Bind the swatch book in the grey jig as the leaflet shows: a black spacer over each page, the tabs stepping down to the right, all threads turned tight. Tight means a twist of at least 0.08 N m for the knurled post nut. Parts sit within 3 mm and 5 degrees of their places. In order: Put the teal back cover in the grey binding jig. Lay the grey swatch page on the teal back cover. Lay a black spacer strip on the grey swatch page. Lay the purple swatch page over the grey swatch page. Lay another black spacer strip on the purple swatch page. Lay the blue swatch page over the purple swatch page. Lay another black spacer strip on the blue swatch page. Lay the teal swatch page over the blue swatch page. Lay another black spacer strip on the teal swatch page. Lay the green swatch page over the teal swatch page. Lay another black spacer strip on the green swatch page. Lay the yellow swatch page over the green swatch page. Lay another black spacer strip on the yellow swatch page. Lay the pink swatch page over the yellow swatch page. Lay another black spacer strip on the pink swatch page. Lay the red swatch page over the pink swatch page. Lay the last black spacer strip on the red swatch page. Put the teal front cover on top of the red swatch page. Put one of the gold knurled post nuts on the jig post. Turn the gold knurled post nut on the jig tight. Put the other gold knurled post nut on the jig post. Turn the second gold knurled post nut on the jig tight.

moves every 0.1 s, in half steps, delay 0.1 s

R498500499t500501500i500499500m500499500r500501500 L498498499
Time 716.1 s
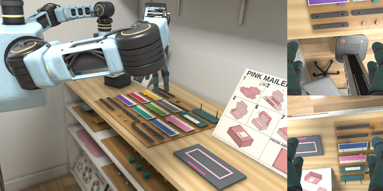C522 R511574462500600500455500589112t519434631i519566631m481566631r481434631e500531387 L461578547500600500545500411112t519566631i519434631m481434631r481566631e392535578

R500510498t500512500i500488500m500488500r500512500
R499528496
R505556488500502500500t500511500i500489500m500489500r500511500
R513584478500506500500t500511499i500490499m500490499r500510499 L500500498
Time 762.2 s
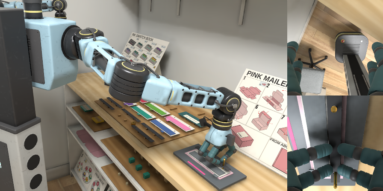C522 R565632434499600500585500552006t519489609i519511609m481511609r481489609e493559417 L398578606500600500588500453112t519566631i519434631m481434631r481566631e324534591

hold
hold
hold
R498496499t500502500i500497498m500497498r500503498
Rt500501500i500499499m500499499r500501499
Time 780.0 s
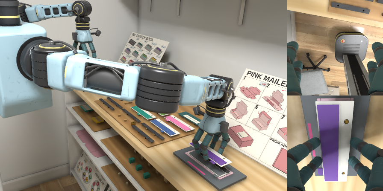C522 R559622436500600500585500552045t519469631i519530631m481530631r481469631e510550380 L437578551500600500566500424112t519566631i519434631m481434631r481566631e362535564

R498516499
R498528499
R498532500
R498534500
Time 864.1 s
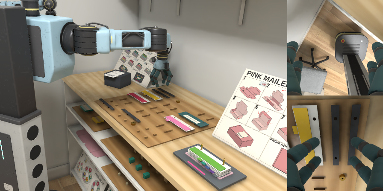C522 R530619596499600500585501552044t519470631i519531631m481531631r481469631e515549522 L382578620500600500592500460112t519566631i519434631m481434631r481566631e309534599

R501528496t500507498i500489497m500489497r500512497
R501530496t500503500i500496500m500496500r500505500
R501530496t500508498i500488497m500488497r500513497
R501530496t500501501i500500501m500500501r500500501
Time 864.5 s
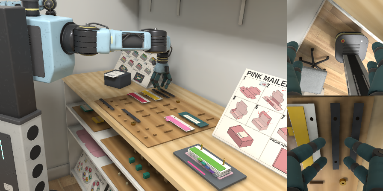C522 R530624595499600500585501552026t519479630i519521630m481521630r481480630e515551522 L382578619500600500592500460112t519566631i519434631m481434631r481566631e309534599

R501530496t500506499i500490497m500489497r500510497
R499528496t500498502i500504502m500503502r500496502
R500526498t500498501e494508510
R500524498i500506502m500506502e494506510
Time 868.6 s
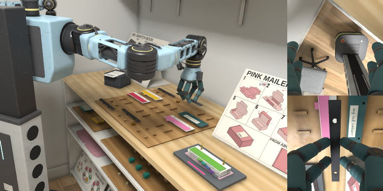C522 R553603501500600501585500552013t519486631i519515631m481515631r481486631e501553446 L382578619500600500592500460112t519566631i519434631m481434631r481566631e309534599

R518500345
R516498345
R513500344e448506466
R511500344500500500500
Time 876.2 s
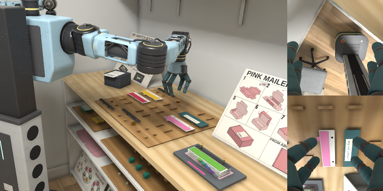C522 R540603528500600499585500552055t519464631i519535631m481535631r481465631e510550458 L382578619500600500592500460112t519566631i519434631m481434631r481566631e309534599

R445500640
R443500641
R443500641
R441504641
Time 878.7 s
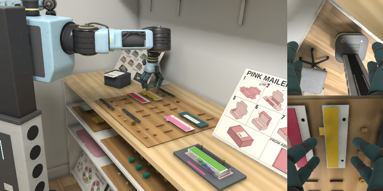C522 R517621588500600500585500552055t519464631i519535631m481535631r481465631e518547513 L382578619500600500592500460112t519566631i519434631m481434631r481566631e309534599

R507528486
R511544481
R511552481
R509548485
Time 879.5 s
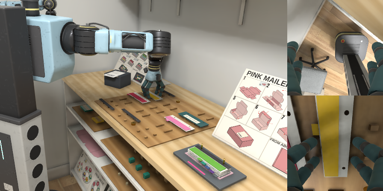C522 R519632585500600500585500552055t519464631i519535631m481535631r481465631e519551512 L382578620500600500592500460112t519566631i519434631m481434631r481566631e309534599

hold
hold
Rt500505500i500495500m500495500r500505500
hold
Rt500505500r500505500
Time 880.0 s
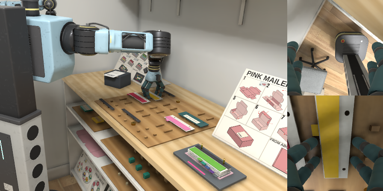C522 R519632585500600500585500552051t519467631i519534631m481534631r481466631e518551513 L382578619500600500592500460112t519566631i519434631m481434631r481566631e309534599

Rt500503500i500495500m500495500r500505500
Ri500495499m500495499r500505499
Rt500503500i500494499m500494499r500505499
R500496498m500495499
R500480498i500496500
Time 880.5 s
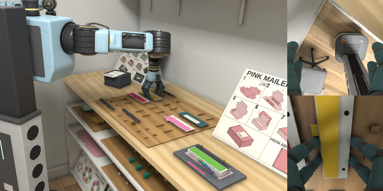C522 R519632585500600500585500552045t519469631i519530631m481530631r481469631e518551513 L382578619500600500592500460112t519566631i519434631m481434631r481566631e309534599

R501456496
R503422487
R507394471e510462458 Le502500501
R517382446
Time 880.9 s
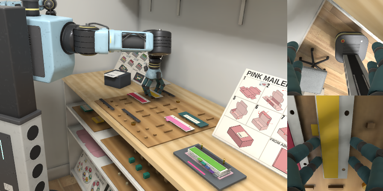C522 R519627585500600500585500552045t519469631i519530631m481530631r481469631e519549511 L382578620500600500592500460112t519566631i519434631m481434631r481566631e309534599

R525382421
R535400394
R540422376
R545450360
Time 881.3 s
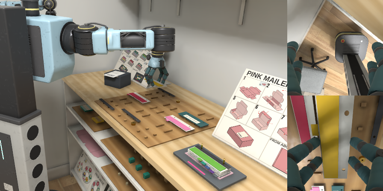C522 R523609575500600501585499552045t519469631i519530631m481530631r481469631e521544498 L382578620500600500592500460112t519566631i519434631m481434631r481566631e309534599

R547470354
R547486347
R547494345
R544498344
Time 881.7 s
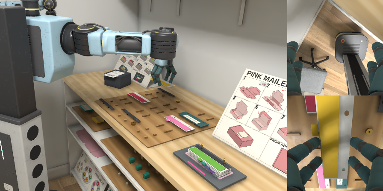C522 R529603556500600501585499552045t519469631i519530631m481530631r481469631e519546477 L382578619500600500592500460112t519566631i519434631m481434631r481566631e309534599

R542500344e440532381
R541500345
R538500344
R536500344
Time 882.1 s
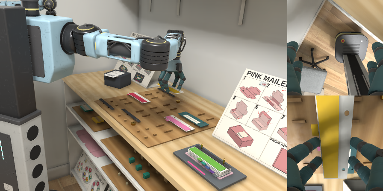C522 R537603530500600501585499552045t519469631i519530631m481530631r481469631e510550458 L382578619500600500592500460112t519566631i519434631m481434631r481566631e309534599

R536500342e423524419
R533500341e424520429
R531500341e421518434
R529500340e426514445
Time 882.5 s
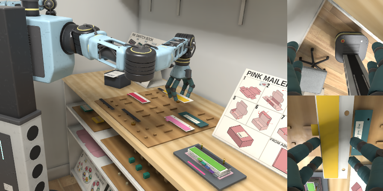C522 R543603507500600501585500552045t519469631i519530631m481530631r481469631e498554444 L382578619500600500592500460112t519566631i519434631m481434631r481566631e309534599

R529500340
R527500340
R524500339
R523500339
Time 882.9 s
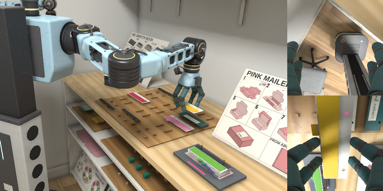C522 R548603483500600501585500552045t519469631i519530631m481530631r481469631e487556436 L382578619500600500592500460112t519566631i519434631m481434631r481566631e309534599

R522502337500500500500e460500479
R521510340
R519524342
R518544353
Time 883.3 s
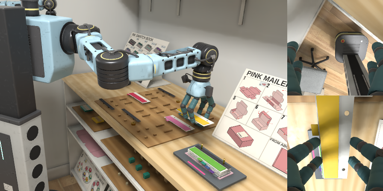C522 R552603459500600501585500552045t519469631i519530631m481530631r481469631e480556432 L382578619500600500592500460112t519566631i519434631m481434631r481566631e309534599

R515562366
R510572402
R504570437
R502558468
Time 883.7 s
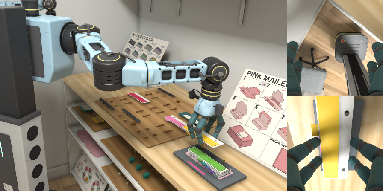C522 R554611438499600502585500552045t519469631i519530631m481530631r481469631e479557432 L382578619500600500592500460112t519566631i519434631m481434631r481566631e309534599

R500542485
R499524494
hold
hold
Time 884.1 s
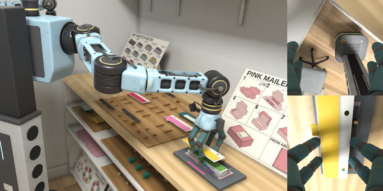C522 R555619434500600501585500552045t519470631i519530631m481530631r481469631e479559432 L382578619500600500592500460112t519566631i519434631m481434631r481566631e309534599

hold
hold
R504498499
R512500497
R518500497
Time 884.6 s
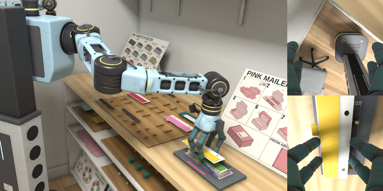C522 R555620434500600500585500552045t519469631i519530631m481530631r481469631e479559432 L382578619500600500592500460112t519566631i519434631m481434631r481566631e309534599

R522500496
R522500496
R520500497
R514500497
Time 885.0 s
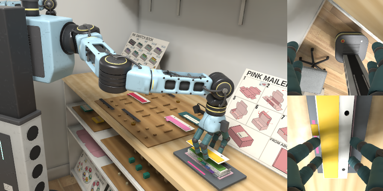C522 R559620434499600501585500552045t519469631i519530631m481530631r481469631e482559434 L382578619500600500592500460112t519566631i519434631m481434631r481566631e309534599

R510500498
hold
R501502498
R500504498
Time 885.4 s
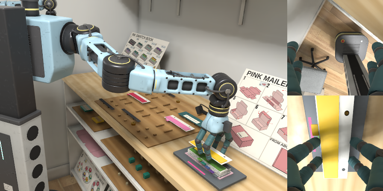C522 R560620433500600501585500552045t519469631i519530631m481530631r481469631e484559435 L382578619500600500592500460112t519566631i519434631m481434631r481566631e309534599

R498506499
R498508500
R498508500
R498506500
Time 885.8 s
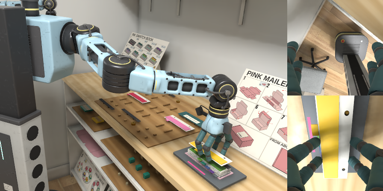C522 R561622433500600500585500552045t519469631i519530631m481530631r481469631e485559435 L382578619500600500592500460112t519566631i519434631m481434631r481566631e309534599

hold
hold
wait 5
R496498501
hold
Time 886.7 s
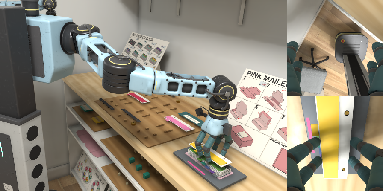C522 R561622433500600500585500552045t519469631i519530631m481530631r481469631e485559435 L382578619500600500592500460112t519566631i519434631m481434631r481566631e309534599

hold
R498498499
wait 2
R498504499
R498510499
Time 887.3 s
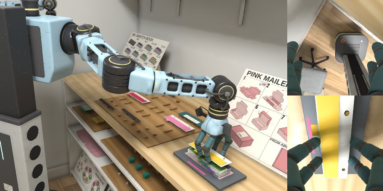C522 R560622433500600500585500552045t519469631i519530631m481530631r481469631e485559435 L382578619500600500592500460112t519566631i519434631m481434631r481566631e309534599

R498514499
R498514499
hold
hold
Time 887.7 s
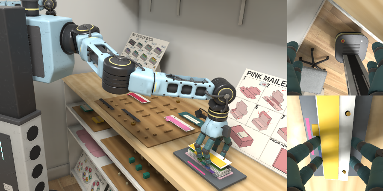C522 R560624433500600500585500552044t519470631i519530631m481530631r481470631e485560435 L382578619500600500592500460112t519566631i519434631m481434631r481566631e309534599

Rm500497500r500503500
R498498500t500501499i500497499m500498500r500502500
hold
Rt500501500i500498499m500498500
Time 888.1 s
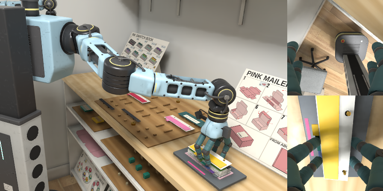C522 R560625433500600500585500552044t519470631i519530631m481530631r481470631e485560435 L382578619500600500592500460112t519566631i519434631m481434631r481566631e309534599

Rr500502500
Rt500501500i500499500m500499500r500501500
R498496499t500499500i500501500m500501500r500499500
R498494499t500497500i500503501m500503500r500497500
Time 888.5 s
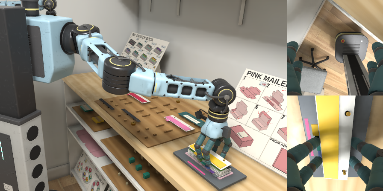C522 R560625433500600500585500552045t519469631i519530631m481530631r481469631e485560435 L382578619500600500592500460112t519566631i519434631m481434631r481566631e309534599

R498490499t500496500i500504500m500504500r500496500
R498474500
R499456502i500503500m500503500e497492497
R497426519t500499500e492484494
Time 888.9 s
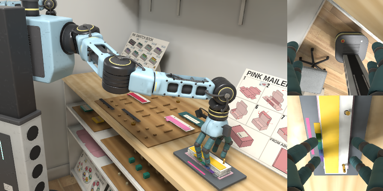C522 R560623433500600500585500552052t519466631i519534631m481534631r481466631e485560435 L382578619500600500592500460112t519566631i519434631m481434631r481566631e309534599

R496406542r500499500
R495402576
R493414607
R490436631
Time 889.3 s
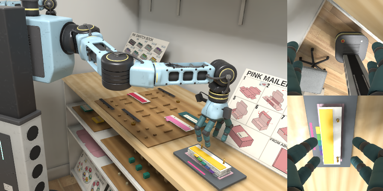C522 R560610440500600500585500552054t519465631i519535631m481535631r481465631e484557434 L382578619500600500592500460112t519566631i519434631m481434631r481566631e309534599

R488458646
R488476654e534500520
R487488656e542504526
R487494658e547502531
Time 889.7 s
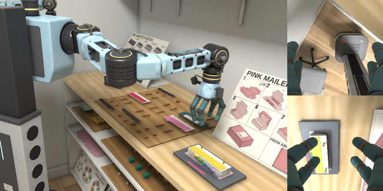C522 R559603462500600500585500552054t519465631i519535631m481535631r481465631e487555436 L382578619500600500592500460112t519566631i519434631m481434631r481566631e309534599

R485498659e556498539
R483498659e557496543
R483498659e563496554
R483498657500500500500
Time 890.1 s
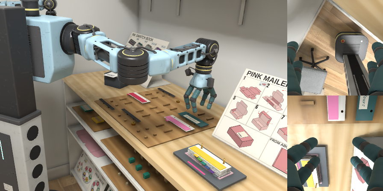C522 R558603487500600500585500552054t519465631i519535631m481535631r481465631e495555441 L382578619500600500592500460112t519566631i519434631m481434631r481566631e309534599

R481498658
R478498656
R476498657
R476498655
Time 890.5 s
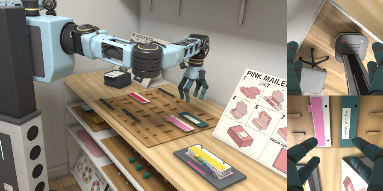C522 R555603511500600499585501552054t519465631i519535631m481535631r481465631e505552451 L382578619500600500592500460112t519566631i519434631m481434631r481566631e309534599

R475498657
R472500656
R472500656
R470500656
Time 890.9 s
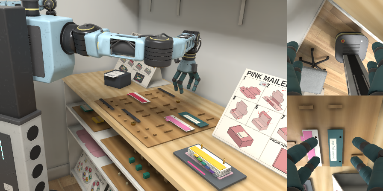C522 R552603535499600499585501552054t519465631i519535631m481535631r481465631e515548466 L382578619500600500592500460112t519566631i519434631m481434631r481566631e309534599

R468498657
R466498655e520476635
R466498655e511478638
R463500654e500478643
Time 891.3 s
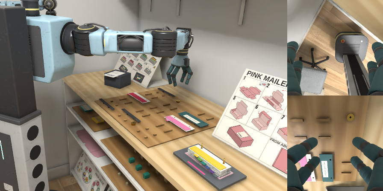C522 R547603559499600499585501552054t519465631i519535631m481535631r481465631e520545485 L382578619500600500592500460112t519566631i519434631m481434631r481566631e309534599

R463502654
R463514652
R464528648
R467550635
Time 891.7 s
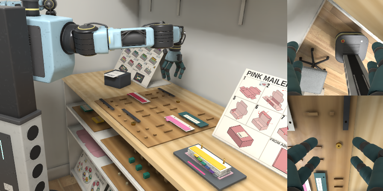C522 R542604583499600499585501552054t519465631i519535631m481535631r481465631e520542507 L382578619500600500592500460112t519566631i519434631m481434631r481566631e309534599

R470566615
R479572578
R486566543
R494546516
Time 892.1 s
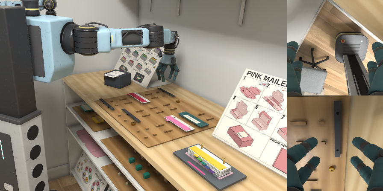C522 R538614600499600499585501552054t519465631i519535631m481535631r481465631e513546527 L382578620500600500592500460112t519566631i519434631m481434631r481566631e309534599

hold
hold
hold
hold
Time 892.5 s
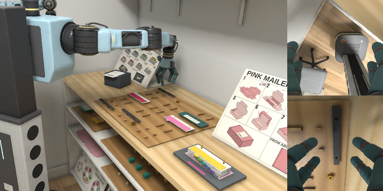C522 R538618601499600500585501552054t519465631i519535631m481535631r481465631e511549530 L382578619500600500592500460112t519566631i519434631m481434631r481566631e309534599

R500500498
Rt500506500i500494500m500494500r500506500
R500508498t500512500i500488500m500488500r500512500
R499516496t500512500i500488500m500488500r500512500
R501524496t500502500i500498500m500498500r500502500
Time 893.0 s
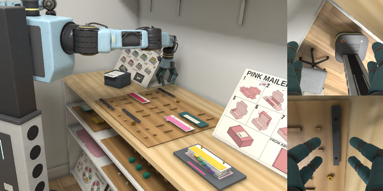C522 R538619601500600500585500552040t519473631i519529631m481529631r481472631e511550530 L382578619500600500592500460112t519566631i519434631m481434631r481566631e309534599

R501528496t500507498i500488497m500489497r500512497
R503528495t500504500i500495500m500495500r500504500
R503530495t500508498i500487497m500488497r500513497
R501530496t500500501i500500501m500500501r500500501
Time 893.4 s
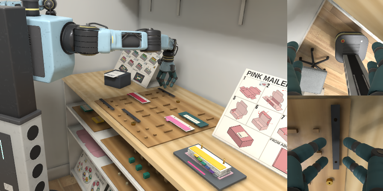C522 R539623601499600500585501552024t519480630i519520630m481520630r481480630e510552531 L382578620500600500592500460112t519566631i519434631m481434631r481566631e309534599

R501530496t500506499i500489497m500490498r500511497
R499530496t500498501i500504501m500504501r500496501
R499530496t500498501m500504501r500496501
R500526498
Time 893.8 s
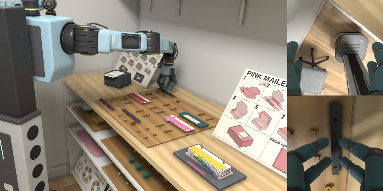C522 R539628600499600500585501552017t519482630i519515630m481516630r481485630e510554532 L382578620500600500592500460112t519566631i519434631m481434631r481566631e309534599

R499524496m500503501
R499516496
hold
hold
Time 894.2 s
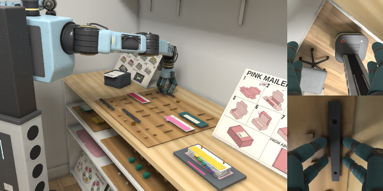C522 R539632600499600500585501552024t519480631i519520631m481521631r481480631e509556533 L382578620500600500592500460112t519566631i519434631m481434631r481566631e309534599

hold
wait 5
Rt500505500i500496500m500496500r500504500
hold
Rt500505500m500496500r500504500
